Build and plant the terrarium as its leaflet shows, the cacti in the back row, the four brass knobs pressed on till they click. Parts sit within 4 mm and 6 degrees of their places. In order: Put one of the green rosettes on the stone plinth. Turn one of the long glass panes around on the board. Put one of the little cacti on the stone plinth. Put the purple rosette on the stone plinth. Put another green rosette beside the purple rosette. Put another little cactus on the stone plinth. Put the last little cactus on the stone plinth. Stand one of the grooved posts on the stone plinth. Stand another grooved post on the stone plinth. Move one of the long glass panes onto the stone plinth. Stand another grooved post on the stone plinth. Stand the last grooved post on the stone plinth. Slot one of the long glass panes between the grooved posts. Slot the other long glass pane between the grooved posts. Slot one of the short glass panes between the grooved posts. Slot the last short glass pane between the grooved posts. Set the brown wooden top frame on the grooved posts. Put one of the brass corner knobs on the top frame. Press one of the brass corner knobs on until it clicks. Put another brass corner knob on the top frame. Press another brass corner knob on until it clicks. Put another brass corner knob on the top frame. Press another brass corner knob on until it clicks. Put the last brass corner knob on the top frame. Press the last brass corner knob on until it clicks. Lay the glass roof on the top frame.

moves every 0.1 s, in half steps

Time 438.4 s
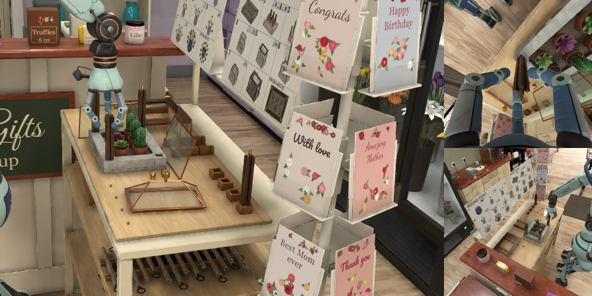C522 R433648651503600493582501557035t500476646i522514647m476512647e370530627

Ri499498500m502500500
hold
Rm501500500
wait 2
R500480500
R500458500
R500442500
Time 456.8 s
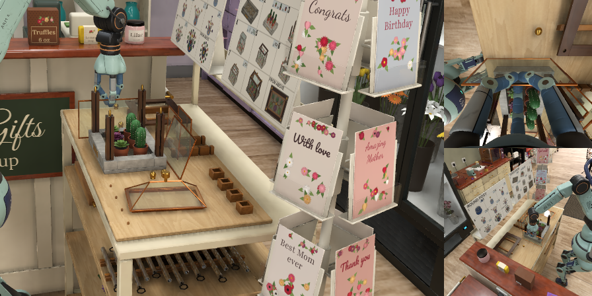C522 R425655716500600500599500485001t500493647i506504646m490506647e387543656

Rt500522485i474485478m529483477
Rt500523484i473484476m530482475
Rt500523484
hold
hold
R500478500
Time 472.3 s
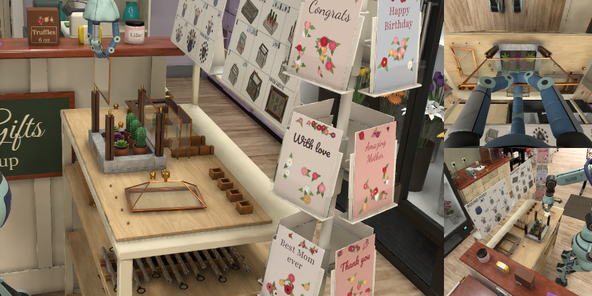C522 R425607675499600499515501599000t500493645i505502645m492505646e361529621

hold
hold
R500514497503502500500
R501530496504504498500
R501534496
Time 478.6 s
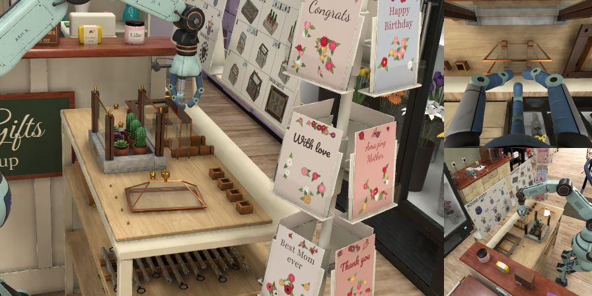C522 R482646698500600500516500599019t500483646i515508646m485509646e412558654

R501516499500498500500
R500530497
R501534499
R500528500
R500518500
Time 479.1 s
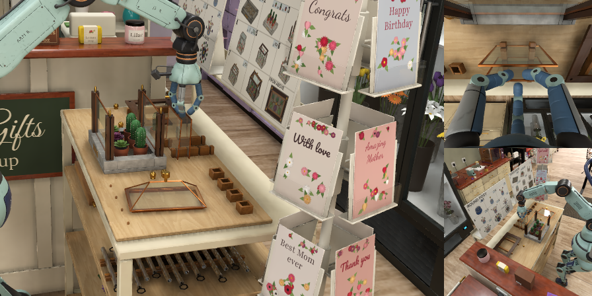C522 R482653698500600500515500599019t500483646i515508646m485509646e413560655

hold
hold
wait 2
Rt500504500i496499500m504498500
hold
Rt500504500m504498500
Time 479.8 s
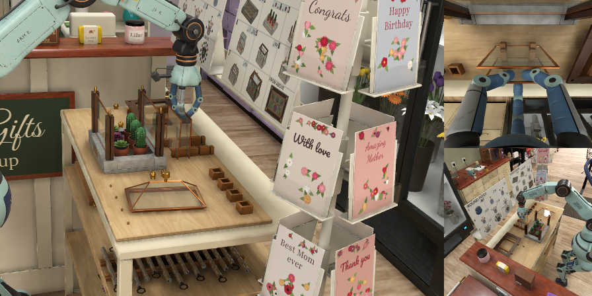C522 R482653698500600500515500599013t500486646i513508646m487508646e413560655

Rt500504500i497498500m504497500
Rt500504500i497498500m504497500
Rt500504500i497498500m504497500
Rt500505500i496498500m500500499
Rt500505500i496498500m500500499
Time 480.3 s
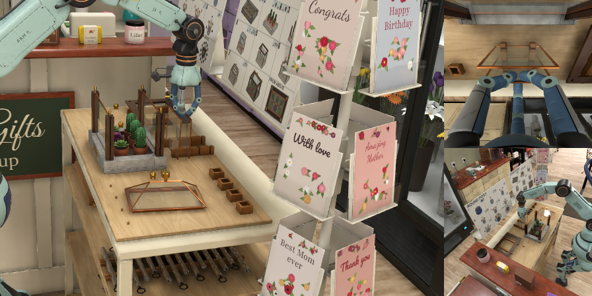C522 R482653698500600500515500599005t500490647i509505647m490506647e413560655

Rt500506499i501500500
Rt500508495i490494493m513492493
Rt500516489i480488484m524486484
Rt500522484i473484477m531482476
Rt500521485m529483477
hold
Ri475486479
Rt500520486
hold
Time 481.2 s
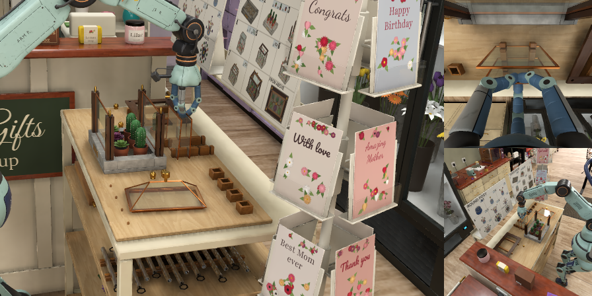C522 R482653698500600500515500599000t500494645i506503644m492505646e413560655

R500488500
R500470500
R499446499
R499426499
R497410500500498500500
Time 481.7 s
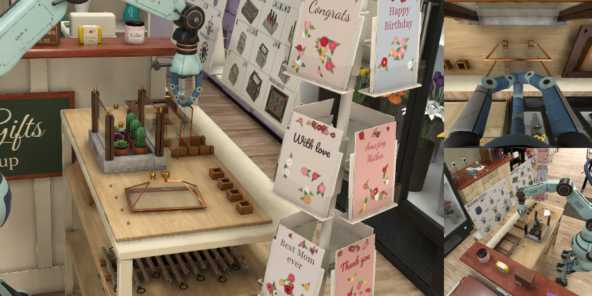C522 R482643697501600500515500599000t500494645i506503644m492505646e411557653

R496402502500494500500
R486404504499486501500
R472412505499476501500
R462426507499468501500
R459442507500464500500
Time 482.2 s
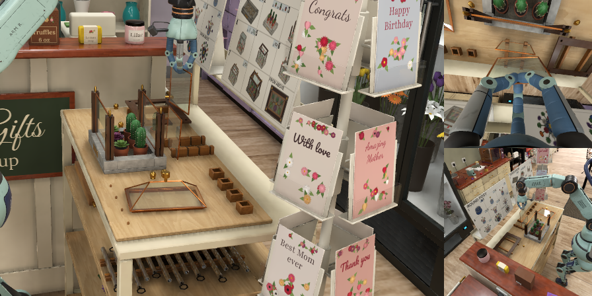C522 R477619698500600500499500600000t500494645i506503644m492505646e404551651

R461452508500462500500
R461456508499462501500m528482476
R459460507499464501500
R459462507500464500500
R459464507499464501500
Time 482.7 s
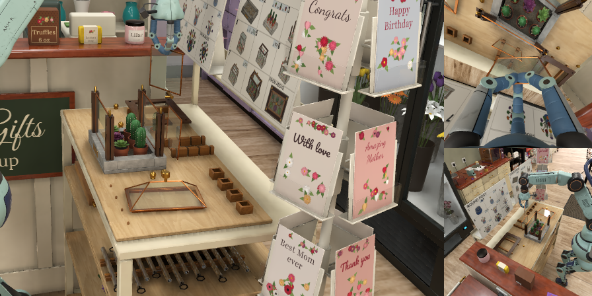C522 R466607700500600500464500593000t500494645i506503644m492505646e396544648

R459468507499464501500m528483477
R461474508500464500500
R459480507500464500500
R459486507499464501500
R459490507499464501500
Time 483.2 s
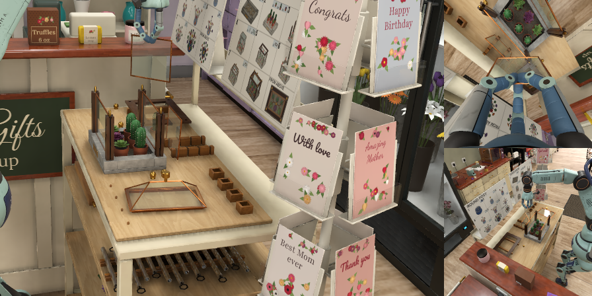C522 R455601702500600499435501576000t500494645i506503644m492505646e389540646

R458496508499462501500
R458498508501462501500
R459502507501464501500
R461504508500464500500
R461506508499464501500
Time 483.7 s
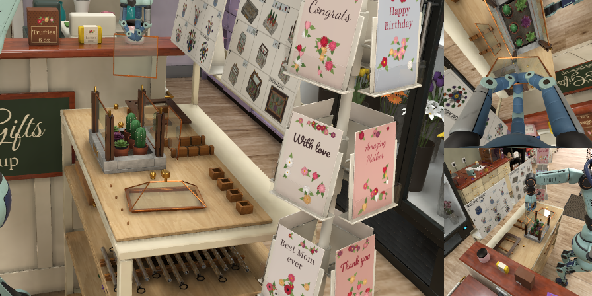C522 R444601704500600499413500549000t500494645i506503644m492505646e383537643

R458506508499464501500
R459508507500464500500
R462510507500466500500
R470514503500474500500
R482524503500484500500
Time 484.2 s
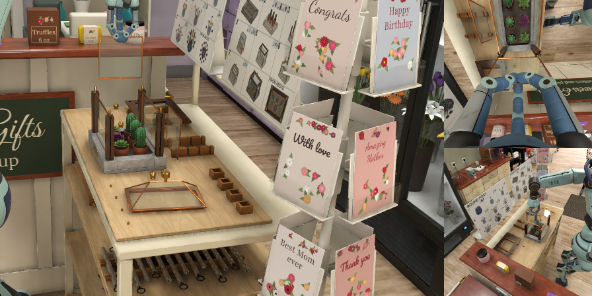C522 R434604706500600499402500520000t500494645i506503644m492505646e378534641

R490522502500490500500
hold
hold
hold
hold
hold
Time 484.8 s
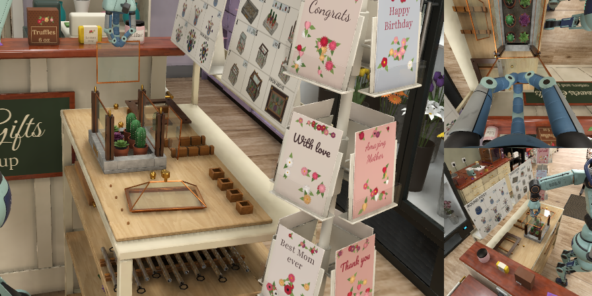C522 R432607706500600499401500516000t500494645i506503644m492505646e378534640

R504506498503504503500
R507512495507506504500
R507522495
R504528498501502501500
R500528500501502501500
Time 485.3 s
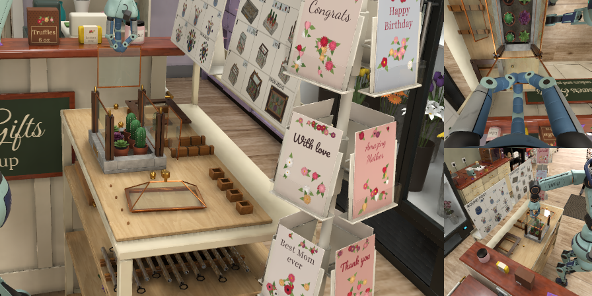C522 R433611705498600502402498519000t500494645i506503644m492505646e379535640

R500524500
R500520500
R500516500
R500510500
hold
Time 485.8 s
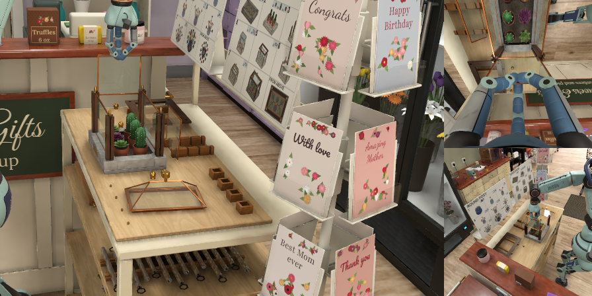C522 R434616706498600503402497519000t500494645i506503644m492505646e379535641

hold
hold
hold
R500516500
R500534500
R500552500
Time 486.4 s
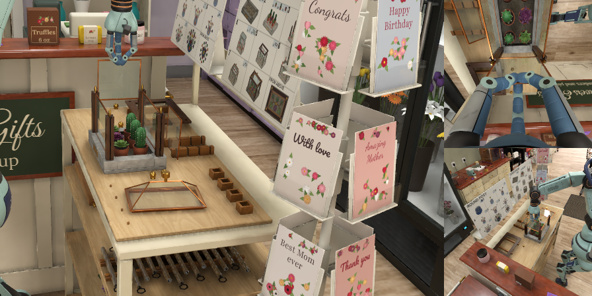C522 R434621706498600502402497519000t500494645i506503644m492505646e380535641

R500566500
R500570500
R500570500
R499562499
R499554499
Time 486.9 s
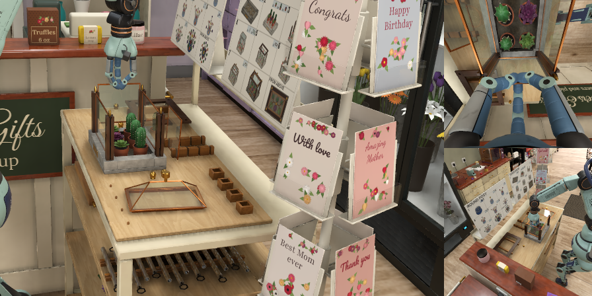C522 R433640706497600502402497519000t500494645i506503644m492505646e384538645

R500538500
R500526500
hold
R499504499
hold
hold
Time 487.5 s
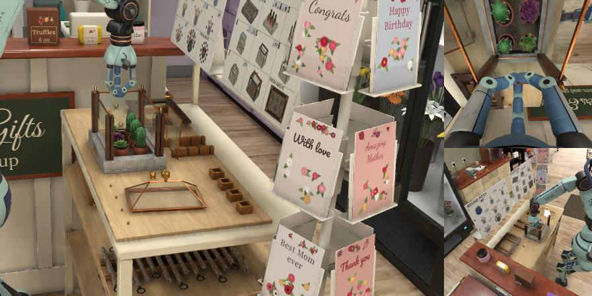C522 R433644706498600503402497519000t500494646i506503645m491505646e386539647

hold
R500502500t500511493i486492491m515490490
Rt500501500i499500500m501500500
Rt500498500i502501500m498501500
Rt500496500i503502500m497502500
Rt500492500i505503500m495503499
Rt500492500i506504501m494503500
Rm497502500
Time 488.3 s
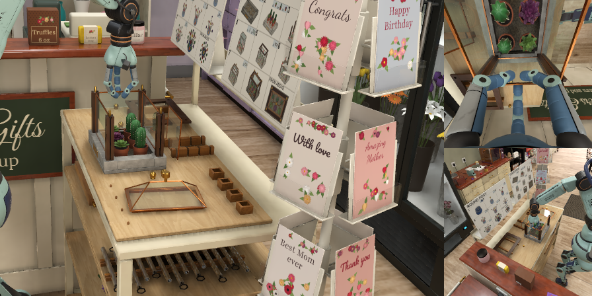C522 R433645706498600503402497519015t500485646i512507645m485509646e386539647

Ri503503501
Rt500499501i502502501
hold
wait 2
R500480500
R503462500500502500500
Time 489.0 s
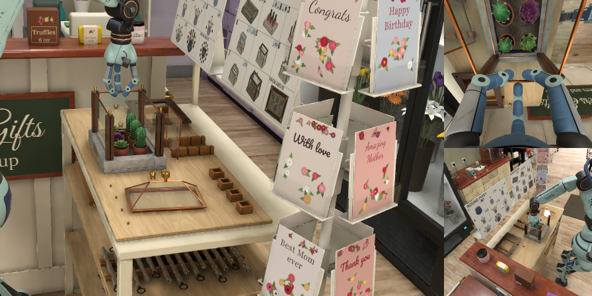C522 R434642706498600503402497519019t500483647i515509646m484509646e385539647

R512460495500514500500
R525466493500526500500
R531474492497534500500
R534482492497536500500
R534484492500536500500
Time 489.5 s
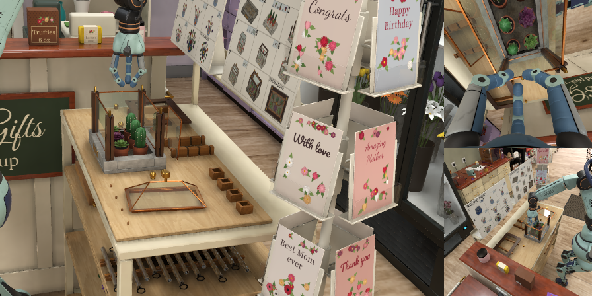C522 R441634704498600502411498545019t500483647i515509646m484509646e386538645

R533482489500536500500
R533484489500536500500
R532488491499536499500
R532492491499536499500
R532494491500536500500
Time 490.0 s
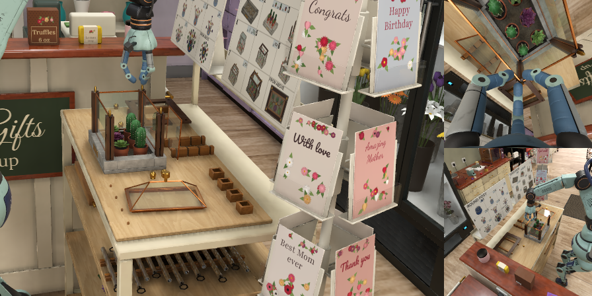C522 R449631701500600502431498572019t500483647i515509646m484509646e388539645

R535498491500536500500
R534504492500536500500
R532510491500536500500
R533514489499538499500
R532520491497538500500
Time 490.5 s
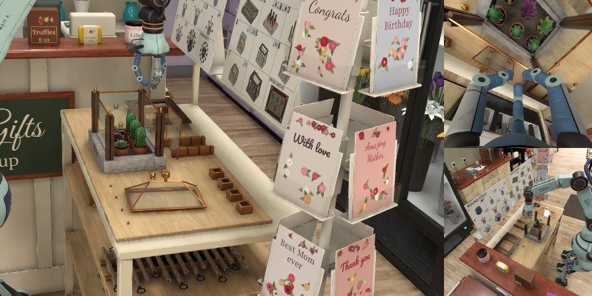C522 R458633699500600501459499591019t500483647i515509646m484509646e393542647

R534524492500536500500
R535528491500536500500
R532530491500536500500
R532532491500536500500
R532532491500536500500
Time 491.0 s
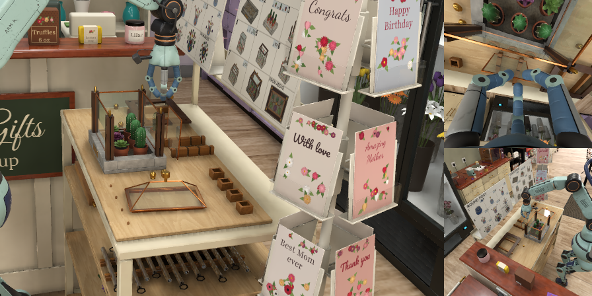C522 R467641696500600501493499600019t500483647i515509646m484509646e400547649

R532530491499534499500
R529526491499530499500
R522522493500524500500
R514514496500516500500
R507506498500508500500
